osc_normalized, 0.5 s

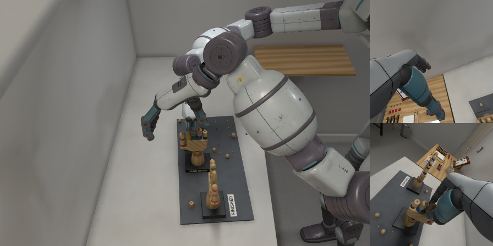R 725 -120 224, 1 1 -100, 17 98 1, 4, tips 21 41 153, 24 75 154, 9 55 78. L 804 205 570, 0 0 -100, -100 0 0, 119, tips 22 14 152, 30 -130 154, 6 -130 154. Base. Camera 841 861 1215, -6 -72 -69, -99 14 -5

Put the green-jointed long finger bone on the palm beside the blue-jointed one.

[-0.001, 0.000, -0.012, 0.000, 0.000, 0.000, 1.00, 0.000, -0.016, 0.006, -0.005, 0.021, 0.007, 0.000, 0.000, 0.000, 0.000, 0.000, 0.000, 0.000, 0.000, 0.000, -1.00, 0.000, 0.000, 0.000, 0.000, 0.000, 0.000, 0.000, 0.000, 0.000, 0.000, 0.000, 0.000]
